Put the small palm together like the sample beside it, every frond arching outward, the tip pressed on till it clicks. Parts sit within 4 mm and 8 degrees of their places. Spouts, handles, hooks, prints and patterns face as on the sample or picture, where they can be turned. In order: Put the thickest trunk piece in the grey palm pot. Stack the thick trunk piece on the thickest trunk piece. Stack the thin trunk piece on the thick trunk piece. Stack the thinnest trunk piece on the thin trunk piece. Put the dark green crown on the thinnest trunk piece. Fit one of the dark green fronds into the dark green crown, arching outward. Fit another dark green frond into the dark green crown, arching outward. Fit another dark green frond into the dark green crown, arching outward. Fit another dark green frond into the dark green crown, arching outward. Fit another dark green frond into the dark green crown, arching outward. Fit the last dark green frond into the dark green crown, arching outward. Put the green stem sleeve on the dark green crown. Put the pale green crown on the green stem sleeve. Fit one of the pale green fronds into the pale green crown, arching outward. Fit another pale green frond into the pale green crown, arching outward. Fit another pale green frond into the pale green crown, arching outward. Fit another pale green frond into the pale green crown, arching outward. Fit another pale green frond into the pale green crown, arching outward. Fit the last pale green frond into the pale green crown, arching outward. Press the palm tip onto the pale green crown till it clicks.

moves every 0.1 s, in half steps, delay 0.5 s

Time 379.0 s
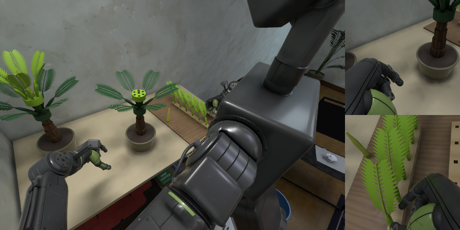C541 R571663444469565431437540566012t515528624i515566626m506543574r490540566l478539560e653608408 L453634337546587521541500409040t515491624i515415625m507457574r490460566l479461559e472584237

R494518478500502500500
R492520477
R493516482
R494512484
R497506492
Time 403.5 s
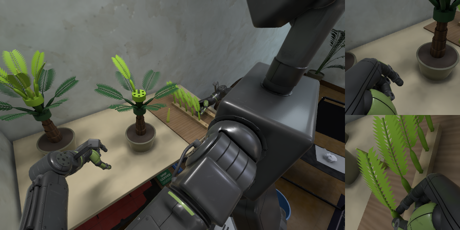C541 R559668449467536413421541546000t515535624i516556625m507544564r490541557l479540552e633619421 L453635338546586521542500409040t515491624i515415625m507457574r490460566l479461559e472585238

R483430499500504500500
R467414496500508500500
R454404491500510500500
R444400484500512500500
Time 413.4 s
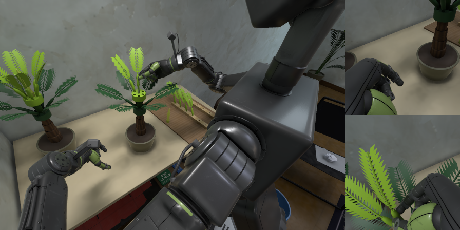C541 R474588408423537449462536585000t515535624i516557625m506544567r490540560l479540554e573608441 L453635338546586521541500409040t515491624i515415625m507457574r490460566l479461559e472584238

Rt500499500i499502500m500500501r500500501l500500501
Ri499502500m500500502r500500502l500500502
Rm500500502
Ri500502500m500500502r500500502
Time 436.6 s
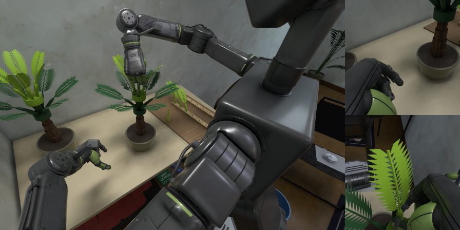C541 R481588395520596520513518402000t516536624i516557626m506545563r490543556l478541551e535552430 L453635337546586521542500409040t515491624i515415625m507457574r490460566l479461559e472584238

R501514503
R501510503
hold
hold
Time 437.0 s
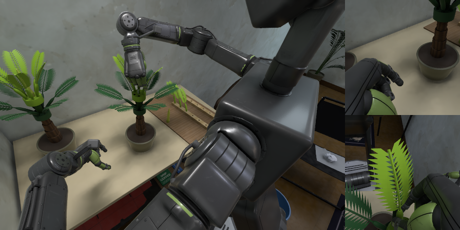C541 R481590395519596520513518402000t516536624i516557626m506545563r490543556l478541551e535554430 L453635337546586521541500409040t515491624i515415625m507457574r490460566l479461559e472585238

R503502503500498500500
R503498503501496498500
R503498503501496498500
hold
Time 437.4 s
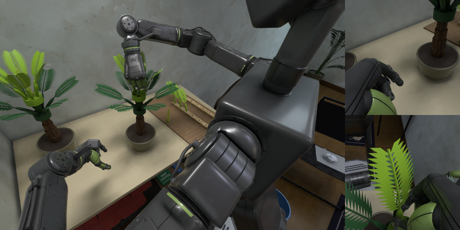C541 R481592395520596520513518402000t516536624i516557625m506545563r490543556l478541551e535555430 L453634337546586521541500409040t515491624i515415625m507457574r490460566l479461559e472585238

hold
Rt501513496i502486495
Rt501505499i501495499
Rt500499500i500501500
Rt500497500i500503500
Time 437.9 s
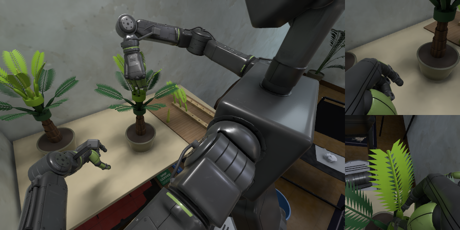C541 R481592395520596521515518403000t516536624i516557625m506545563r490543556l478541551e534555430 L452635338546586521542500409040t515491624i515415625m507457574r490460566l479461559e472585238

Rt500495500i499505500
R503498499t500492499i499509499m500498503r500500503l500500503
Rt500494500m500499503r500499504l500499503
Rt500497500i500504500m500499508r500498507l501498506
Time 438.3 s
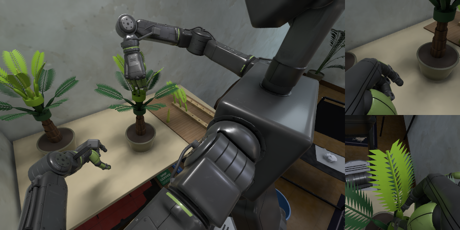C541 R481592395520596521515518403001t515535624i516557626m506545563r490543556l478541551e534555430 L453635338546586521542500409040t515491624i515415625m507457574r490460566l479461559e472584238

Rm500500504r500499504l500498504
Rm500500503r499501503l500500503
R502496501m500500502r500500502l500500502
R501484498r500500502
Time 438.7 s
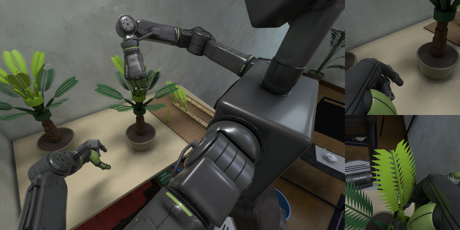C541 R481592395520596521515518403008t515530624i515562626m506545563r490543556l478541552e534555430 L453635338546586521542500409040t515491624i515415625m507457574r490460566l479461559e472584238

R500472496m500500502
R499466493m500500502r500499501l500500501
R498464495m500500502r500499501e492476483
R499456502499506502500m500500502e496470489
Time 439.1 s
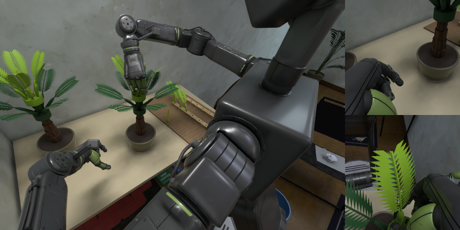C541 R481592395520596521515518403013t515527624i515567626m506544569r490541563l478539557e534555430 L453635337546586521541500409040t515491624i515415625m507457574r490460566l479461559e472584237

R500446515499514502500m500500502r500500501
R508436536499526502500r500500501
R516436555500538500500
R523446562499548502500
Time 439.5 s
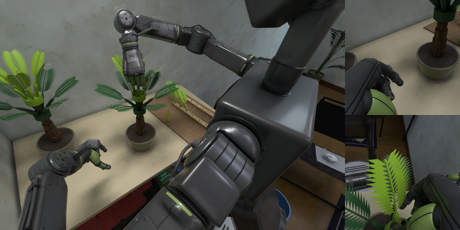C541 R480587394520596521515518403012t515527624i515567626m506543571r490541564l478539559e533552428 L453635338546586521541500409040t515491624i515415625m507457574r490460566l479461559e472584238

R529460563499552502500
R534472563499552502500e569488552
R537482560499554502500
R540492559501554503500
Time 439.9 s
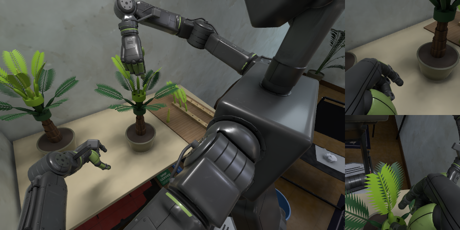C541 R480576397521596518504518402012t515527624i515567626m506543574r490541566l478540559e535546428 L453635337546586521542500409040t515491624i515415625m507457574r490460566l479461559e472584238

R541502557501554503500
R543510556499554502500
R545516552499552502500e584510537
R546522550501552503500e589506530
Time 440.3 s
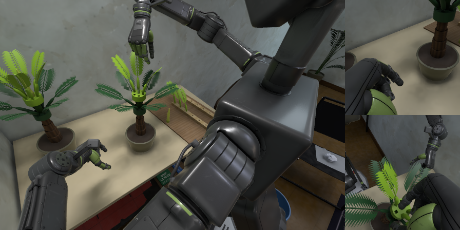C541 R485567411525596509467517407012t515527624i515567626m506543574r490540566l478540559e547542439 L453635338546586521541500409040t515491624i515415625m507457574r490460566l479461559e472584238

R545526548501554503500e587512525
R544530545502554501500
R543534542502554501500
R542538540502554501500
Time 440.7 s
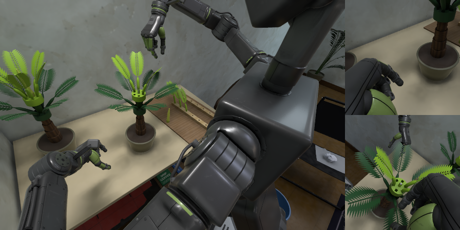C541 R494567423525597498432516429012t515527624i515567626m506543574r490540566l478540559e565544450 L453635338546586521542500409040t515491624i515415625m507457574r490460566l479461559e472584237

R542542538502552501500
R541544537502552501500
R538544534502554501500
R537546531502554501500
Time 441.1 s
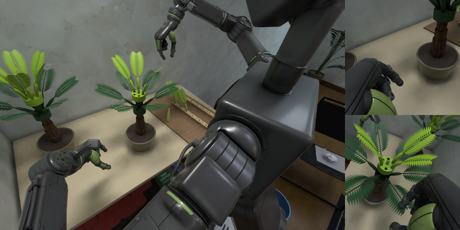C541 R502572432521597490411515457012t515527624i515567626m506543574r490540566l478540559e585546455 L453634338546586521542500409040t515491624i515415625m507457574r490460566l479461559e472584238

R537548529502554501500
R536550529503554499500
R534552528503554499500
R534554528503554499500
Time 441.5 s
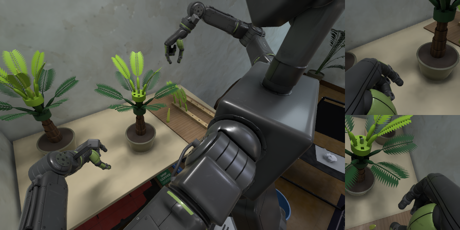C541 R510581441515597484401515496012t515527624i515567626m506543574r490540566l478540559e601551456 L453635338546586521542500409040t515491624i515415625m507457574r490460566l479461559e472584238

R533554525503554499500
R531554524503554499500e522510494
R530556522503554499500e512508497
R528556521503554499500e503506499
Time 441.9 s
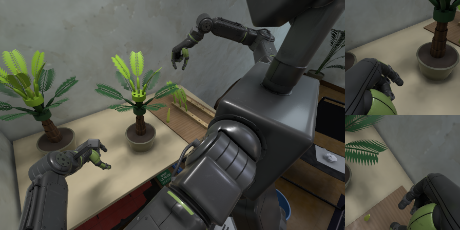C541 R519593449506598480410514541012t515527624i515567626m506543574r490540566l478540559e613556455 L453634338546586521541500409040t515491624i515415625m507457574r490460566l479461559e472584238

R528556521503554499500e499510502
R526556520503554499500
R525560517501554498500
R523560517501554498500
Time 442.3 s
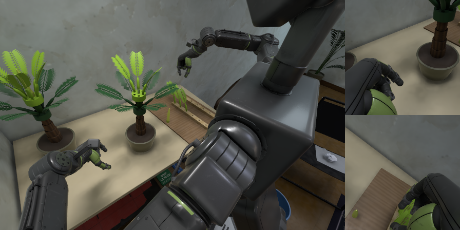C541 R525604454499598480430513570012t515527624i515567626m506543574r490540566l478540559e620559453 L453635338546586521542500409040t515491624i515415625m507457574r490460566l479461559e472585238

R523560517503554497500
R521560516503554497500
R520562515501554498500
R520568515501554498500e457514510
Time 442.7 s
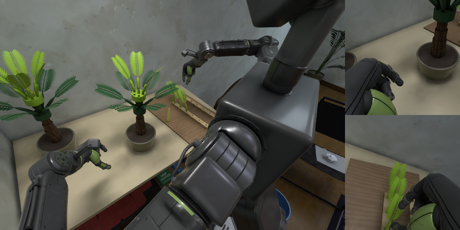C541 R531619460491598484469512594012t515527624i515567626m506543574r490540566l478540559e620562453 L453635338546586521542500409040t515491624i515415625m507457574r490460566l479461559e472585238

R520574515501552498500
R516574513501544498500
R512572512501532498500
R508554508500520500500
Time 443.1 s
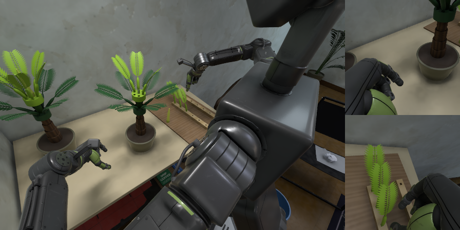C541 R535633464488599490509511599012t515527624i515567626m506543574r490540566l478540559e614565455 L453635338546586521542500409040t515491624i515415625m507457574r490460566l479461559e472585238

R504534502500510500500
R502516501500504500500
hold
R501498498
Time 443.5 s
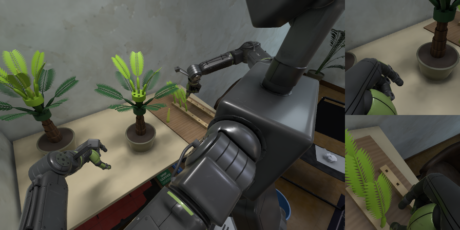C541 R539649468486599495545511588012t515527624i515567626m506543574r490540566l478540559e605570457 L453635338546586521542500409040t515491624i515415625m507457574r490460566l479461559e472585238

hold
hold
hold
R501498498
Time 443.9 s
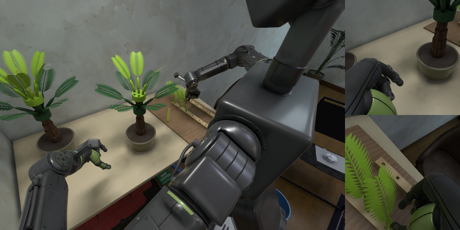C541 R540658469486599496554511583012t515527624i515567626m506543574r490540566l478540559e601574457 L453634338546586521541500409040t515491624i515415625m507457574r490460566l479461559e472584238

R499498497
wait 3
R497514497502500501500
R494528493
R494532493501500503500
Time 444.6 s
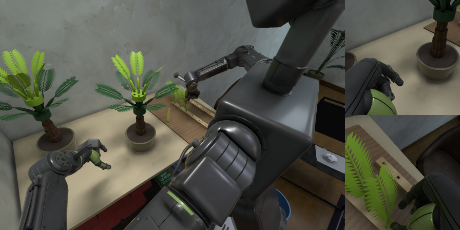C541 R540658469486599496554511583012t515527624i515567626m506543574r490540566l478540559e601574457 L453635338546586521542500409040t515491624i515415625m507457574r490460566l479461559e472585238

R497528497
R498516499
hold
hold
hold
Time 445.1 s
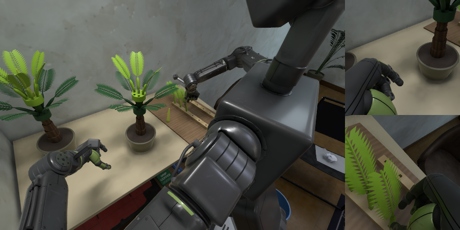C541 R539661468486599497554511583012t515527624i515567626m506543574r490540566l478540559e599576457 L453634338546586521542500409040t515491624i515415625m507457574r490460566l479461559e472585238

Rt500504500i500494500
R503498499
Rt500504500i500494500
Rt500504500i501493500
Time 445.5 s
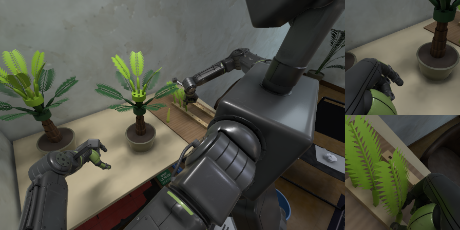C541 R538666468485599497554511584012t515527624i515567626m506543574r490540566l478540559e597578456 L453635338546586521542500409040t515491624i515415625m507457574r490460566l479461559e472584238

Rt500504500i501494500
Ri501493500
Rt499501500i500497499
Rt500505498i501493497m500500499r500500499
Rt501510497i502490496m500500497r500500497l501500498
